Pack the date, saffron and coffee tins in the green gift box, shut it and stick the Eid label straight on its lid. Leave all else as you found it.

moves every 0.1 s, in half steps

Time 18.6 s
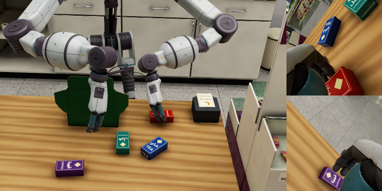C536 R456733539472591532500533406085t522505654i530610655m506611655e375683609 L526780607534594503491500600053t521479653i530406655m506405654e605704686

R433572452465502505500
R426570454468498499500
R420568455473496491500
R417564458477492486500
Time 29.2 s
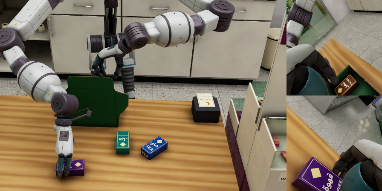C536 R426780519485599499508500400053t522520653i530594655m506594654e353702627 L468725607491600497596508472032t522467652i529416654m506413654e591673654

Rt501519497i500488498m500494499 L567492491495528522500m500500501e540528546
L575496491491528520500e539528547
L579502491487528517500e536524543
L581506490482530513500e534518540
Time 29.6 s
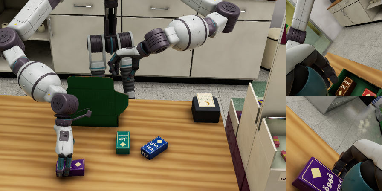C536 R426780519485599499509500400053t522521653i530593655m506594654e353702627 L482724605477597493587518454040t521472653i529412654m506412655e599679664

R500498500 L581510490481530507500e529512536
L582512491479528504500e527504535
L580516492478528499500e525498532
L578520493476528496500e523494526
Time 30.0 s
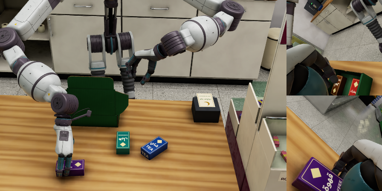C536 R426780519485599498508500400053t521521653i530593655m506594654e353701627 L499726603470594483574512434040t521472653i529412654m506412655e606681673

L567518494480524494500e520494521
L549514495484518493500e513494513
L530506495490510495500
hold
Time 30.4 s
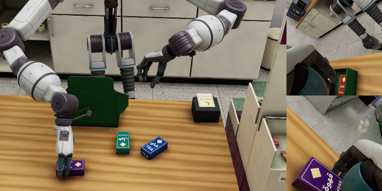C536 R426780519485599499508500400053t521521653i530593655m506594654e353702627 L511729602470592475564500423040t521472653i529412654m506412655e609680677

hold
hold
hold
R500476500
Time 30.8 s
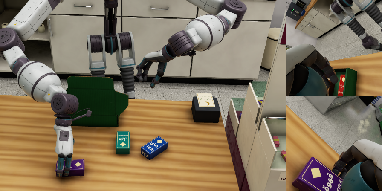C536 R426780519485599499509500400053t521521653i530593655m506594654e353702627 L510729601471592476564500423040t521472653i529412654m506412655e609680677

R499452503
R491430508501496502500 L500500500
R478426521501490502500
R454438540499482503500e429456530
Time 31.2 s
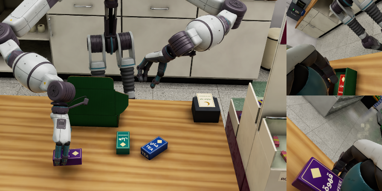C536 R423765522484599497514500401053t522521653i530593655m506594654e347697628 L511729601470592476564500423040t521472653i529412654m506412655e609680677

R434456560499474506500e410452549
R421472570500470507500e404452562
R418480572501468506500e407450570
R418484572501468506500e412448574
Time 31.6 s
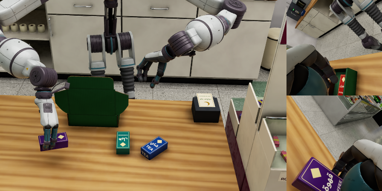C536 R406759537479597492536500407053t522521653i530593655m506594654e328686641 L510729601471592476564500423040t521472653i529412654m506412655e609680677

R419482574501468506500e417444578
R420484576501468506500e422440579
R423482577500468504500
R431486586500468504500
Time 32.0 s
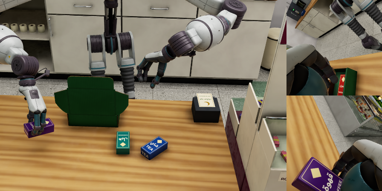C536 R389755553477596486557501418053t522521653i530593655m506594654e311674658 L510729601470592476564500423040t521472653i529412654m506412655e609680677

R440488592501468506500
R452490601501470506500
R466492604500472504500t502518497i499487498
R481496609502474503500
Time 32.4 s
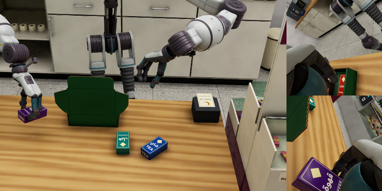C536 R380753574477595480574504433053t522521653i530593655m506594654e300660676 L510729601470592476564500423040t521472653i529412654m506412655e609680677

R492498611502474503500
R502500612502476503500
R508502611502478503500
R522502607500476504500
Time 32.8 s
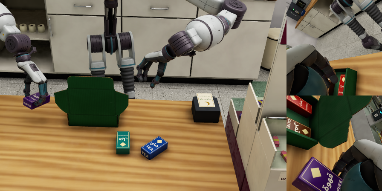C536 R381753595478594476583506445053t522521653i529593655m506594654e295648690 L510729601470592476564500423040t521472653i529412654m506412655e609680677

R539502601501472502500
R563500581500472500500
R585500557500472500500
R600500527501474497500
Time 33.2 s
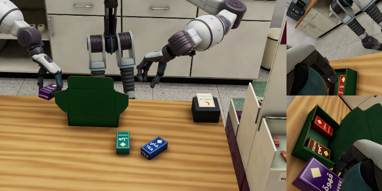C536 R397753613483594470594506466053t522521653i529593655m506594654e295646691 L510729602471592476564500423040t521472653i529412654m506412655e609680677

R605500505501478497500 L501500497500502500500
R607498494501480497500
R607498490500480496500 L500500500
R606496488499480494500e538570425
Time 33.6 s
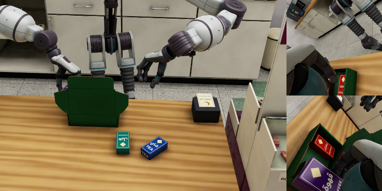C536 R420753612490594468598504481053t522521653i529593655m506594654e300662677 L510729601470592476563500423040t521472653i529412654m506412655e609680676

R606496488497480495500e545562420
R605496486498480497500e549560420
R599500488500482496500e552558425
R579498491498486497500
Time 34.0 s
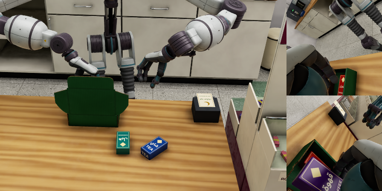C536 R440752609497594466600501493053t522521653i529593655m506594654e310676660 L511729602470592476563500423040t521472653i529412654m506412655e609680677

R553496495498490497500
R525496499499494498500
hold
R498500501
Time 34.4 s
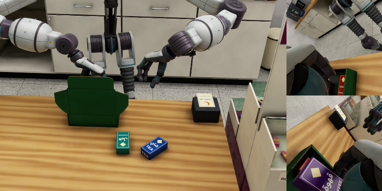C536 R448752608499594465600501498053t522521653i529593655m506594654e315680654 L511729602470592476563500423040t521472653i529412654m506412655e609680676

hold
R501502497499500498500
R500510496493500500500
R497522495486500500500
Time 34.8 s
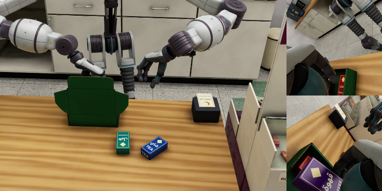C536 R448754607499592461600500498053t522521653i529593655m506594654e314680655 L511729601470592476563500423040t521472653i529412654m506412655e609680676

R494538494482500497500t500518497
R494550494480500498500
R496556498
R500554500
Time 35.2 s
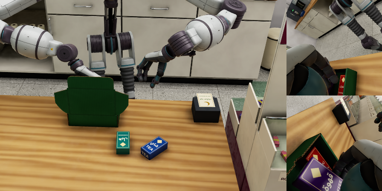C536 R447764606500588452600499499053t522521653i529593655m506594654e314686658 L510729602470592476563500423040t521472653i529412654m506412655e609680676

R501544502
R501532502
R499524503
R498522501t500514498i500490498m500496499
